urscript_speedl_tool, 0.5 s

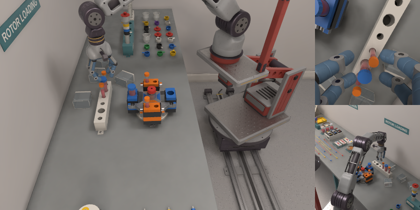R -226 599 838, 1 100 0, -87 1 -50, 34, tips 18 -25 146, 18 25 147, -18 25 147, -18 -24 147. Base. Camera 785, 0 68 73, 100 0 0

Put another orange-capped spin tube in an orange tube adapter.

speedl(in_tool([-0.008, 0.019, 0.036, 0.01, 0.00, -0.09]), a=5)
rq_move(185)
set_thumb([0.000, 0.000, 0.000])
set_index([0.000, 0.000, 0.000])
set_middle([0.000, 0.000, 0.000])
set_ring([0.000, 0.000, 0.000])
set_base([0.000, 0.000, 0.000])
